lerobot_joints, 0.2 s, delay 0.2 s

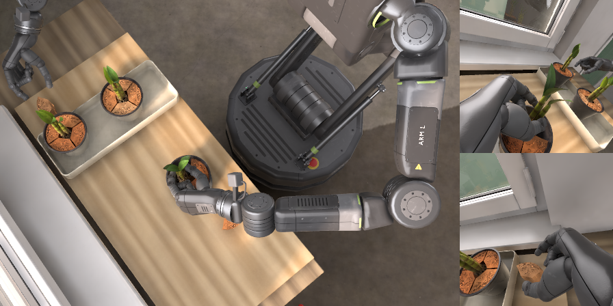R joints 60 39 -48 47 101 -46 14, 679 -303 107, 10 76 -64, 97 -22 -10, 32, tips 15 14 125, 15 79 125, 6 43 74, -10 40 66, -21 39 60. L joints 56 48 -68 89 118 -29 14, 527 91 129, -19 -85 -50, -98 22 0, 8, tips 15 -32 124, 16 -64 125, 7 -44 65, -10 -41 58, -22 -41 53. Torso joints 289. Base. Camera 617 386 1239, -18 -23 -96, -78 62 0
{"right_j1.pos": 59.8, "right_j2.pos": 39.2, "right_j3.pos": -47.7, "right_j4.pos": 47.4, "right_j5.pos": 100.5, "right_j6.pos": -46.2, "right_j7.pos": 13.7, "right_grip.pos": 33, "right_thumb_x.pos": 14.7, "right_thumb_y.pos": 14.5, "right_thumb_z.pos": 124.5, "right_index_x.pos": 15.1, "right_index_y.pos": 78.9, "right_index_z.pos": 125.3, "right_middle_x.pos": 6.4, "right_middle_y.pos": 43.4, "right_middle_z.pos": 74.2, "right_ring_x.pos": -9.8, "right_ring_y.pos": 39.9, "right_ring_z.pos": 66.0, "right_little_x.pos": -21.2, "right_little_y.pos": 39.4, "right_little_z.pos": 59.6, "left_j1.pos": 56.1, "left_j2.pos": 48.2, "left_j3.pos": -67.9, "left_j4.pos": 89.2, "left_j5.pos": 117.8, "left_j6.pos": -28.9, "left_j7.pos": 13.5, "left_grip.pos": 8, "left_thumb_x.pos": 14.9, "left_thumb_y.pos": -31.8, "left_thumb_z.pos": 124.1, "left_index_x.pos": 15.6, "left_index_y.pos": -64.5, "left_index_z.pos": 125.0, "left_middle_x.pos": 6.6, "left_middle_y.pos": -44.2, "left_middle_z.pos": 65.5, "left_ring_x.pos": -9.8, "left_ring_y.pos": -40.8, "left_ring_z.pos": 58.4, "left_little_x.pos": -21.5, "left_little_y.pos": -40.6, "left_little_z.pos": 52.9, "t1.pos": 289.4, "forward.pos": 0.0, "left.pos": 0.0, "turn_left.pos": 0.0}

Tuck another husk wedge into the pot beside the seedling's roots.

{"right_j1.pos": 59.9, "right_j2.pos": 39.2, "right_j3.pos": -47.7, "right_j4.pos": 47.4, "right_j5.pos": 100.5, "right_j6.pos": -46.2, "right_j7.pos": 13.7, "right_grip.pos": 33, "right_thumb_x.pos": 14.8, "right_thumb_y.pos": 14.2, "right_thumb_z.pos": 124.5, "right_index_x.pos": 15.2, "right_index_y.pos": 79.1, "right_index_z.pos": 125.3, "right_middle_x.pos": 6.4, "right_middle_y.pos": 43.5, "right_middle_z.pos": 74.3, "right_ring_x.pos": -9.8, "right_ring_y.pos": 39.9, "right_ring_z.pos": 66.1, "right_little_x.pos": -20.9, "right_little_y.pos": 39.4, "right_little_z.pos": 59.7, "left_j1.pos": 54.5, "left_j2.pos": 50.6, "left_j3.pos": -66.8, "left_j4.pos": 91.4, "left_j5.pos": 118.6, "left_j6.pos": -29.0, "left_j7.pos": 12.6, "left_grip.pos": 0, "left_thumb_x.pos": 15.3, "left_thumb_y.pos": -37.7, "left_thumb_z.pos": 122.6, "left_index_x.pos": 16.3, "left_index_y.pos": -58.6, "left_index_z.pos": 123.4, "left_middle_x.pos": 6.6, "left_middle_y.pos": -44.4, "left_middle_z.pos": 65.2, "left_ring_x.pos": -9.8, "left_ring_y.pos": -41.0, "left_ring_z.pos": 57.8, "left_little_x.pos": -21.5, "left_little_y.pos": -41.6, "left_little_z.pos": 51.9, "t1.pos": 289.4, "forward.pos": -0.1, "left.pos": 0.1, "turn_left.pos": 0.0}
